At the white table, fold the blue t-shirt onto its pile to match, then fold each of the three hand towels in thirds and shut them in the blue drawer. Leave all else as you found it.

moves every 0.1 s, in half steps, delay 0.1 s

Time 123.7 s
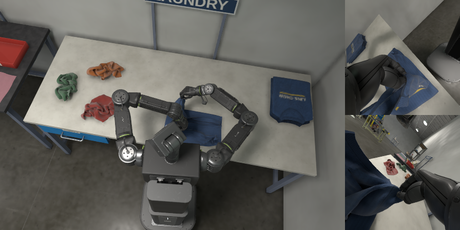C563 R522861465466594506408466517000t514536603i516550606m503549606r490542603l477543592e606820405 L512861412466594506408466517000t515461602i518450606m504452605r490457602l476455592e433809429

R464498508500502500500 L457498508499504502500 B497482506
R464498505 L458498506 B498481506
R462498507500504500500 L458498509500504500500 B498481506
R462500507 L458500509 B497481505
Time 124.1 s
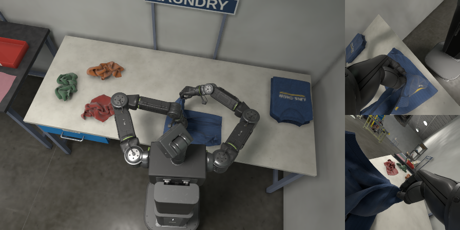C563 R522861465466594506408466517000t514536603i516550606m503549606r490542603l477543592e608820407 L512861412466594506408465517000t515461602i518450606m504452605r490457602l476455592e432809425

R464498508500504500500 L458500509 B497482505
R464498505e474492518 L458498506500502500500 B497482505
R464498505502504501500 L460498507 B497482506
R464498508 L460498507500504500500 B497482506
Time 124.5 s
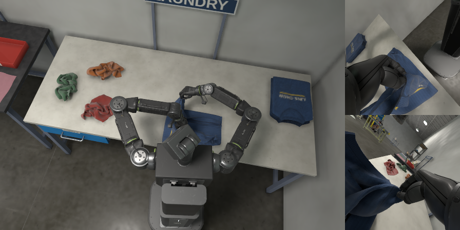C563 R522861465466594505408466517000t514536603i516550606m503549606r490542603l477543592e611820410 L512861412466594506408466517000t515461602i518450606m504452605r490457602l476455592e432810419

R465498506 L461500508 B498482505
R465498506500502500500 L461500508 B498482505
R465498506500504500500 L461500508502502501500 B497482505
R465498506 L460498507 B497482505
